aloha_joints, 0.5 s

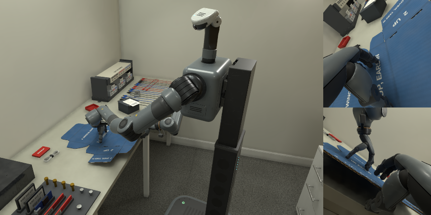R joints 39 37 -104 101 -46 -80 121, 440 3 44, 61 10 -79, 78 12 61, 62, tips 17 8 124, 27 86 125, 6 86 125, -16 87 121. L joints 39 30 -45 69 72 -50 -39, 637 100 17, 3 -2 -100, -46 89 -4, 96, tips 17 10 122, 29 -103 125, 6 -103 125, -18 -103 121. Torso joints 709. Base. Camera -250 1109 865, 39 -81 -45, -90 -44 2
[0.687, 0.521, -0.778, 1.210, 1.248, -0.868, -0.677, 1.00, 0.017, 0.010, 0.122, 0.029, -0.103, 0.125, 0.006, -0.103, 0.125, -0.018, -0.103, 0.121, 0.679, 0.638, -1.816, 1.761, -0.796, -1.398, 2.108, 0.64, 0.017, 0.008, 0.124, 0.027, 0.086, 0.125, 0.006, 0.086, 0.125, -0.016, 0.087, 0.121, 0.709, 0.000, 0.000, 0.000]

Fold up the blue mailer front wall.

[0.703, 0.490, -0.794, 1.132, 1.265, -0.874, -0.716, 0.85, 0.015, 0.004, 0.123, 0.029, -0.103, 0.125, 0.006, -0.100, 0.126, -0.017, -0.103, 0.121, 0.685, 0.635, -1.808, 1.745, -0.785, -1.379, 2.113, 0.64, 0.017, 0.008, 0.124, 0.027, 0.086, 0.125, 0.006, 0.087, 0.125, -0.016, 0.087, 0.121, 0.708, 0.000, 0.000, 0.000]
